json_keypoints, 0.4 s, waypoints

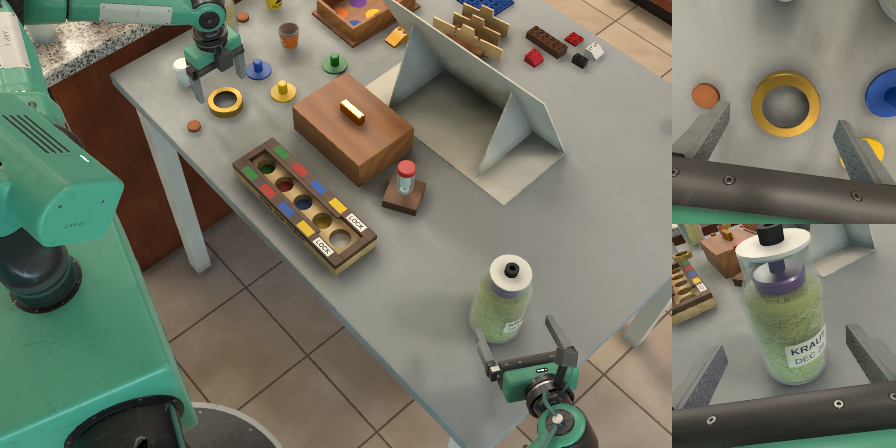R 656 -155 951, 24 92 -31, 97 -25 0, 110. L 432 622 903, -1 0 -100, 96 27 0, 96. Base. Camera 179 -531 2085, 22 51 -83, 90 -43 -2
{"right": {"points": [627.2, -265.3, 988.3, 593.2, -138.3, 951.5, 719.0, -171.3, 951.4]}, "left": {"points": [432.2, 621.7, 1023.2, 487.5, 637.7, 902.9, 375.5, 606.1, 903.4]}, "base": [0.0, 0.0, 0.000]}

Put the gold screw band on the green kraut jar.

{"right": {"points": [627.4, -265.0, 988.1, 593.4, -138.0, 951.4, 719.1, -171.0, 951.2]}, "left": {"points": [435.0, 620.3, 979.1, 490.2, 636.3, 858.8, 378.2, 604.9, 859.4]}, "base": [-0.1, 0.0, 0.000]}
